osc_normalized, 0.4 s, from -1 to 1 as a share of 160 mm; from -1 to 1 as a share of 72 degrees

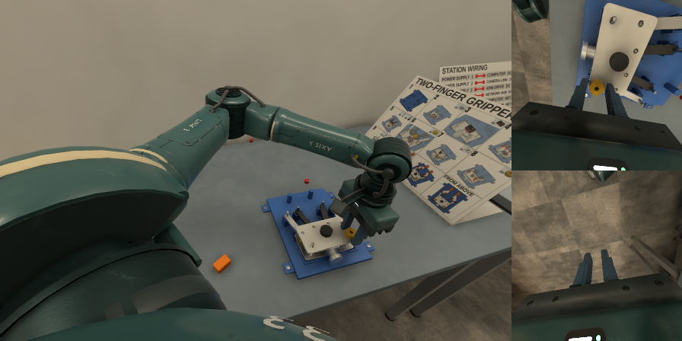R 329 -350 170, 0 0 -100, 48 88 -1, 18. L 438 109 65, 0 0 -100, 49 87 0, 33. Base. Head 46 40. Camera 88 61 484, 53 55 -64, 72 -69 0

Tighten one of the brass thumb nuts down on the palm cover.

[0.000, 0.000, 0.000, 0.000, 0.000, 0.000, 0.68, 0.001, 0.000, -0.001, 0.001, 0.000, 0.647, 0.40, 0.000, 0.000, 0.000, 0.000, 0.000]
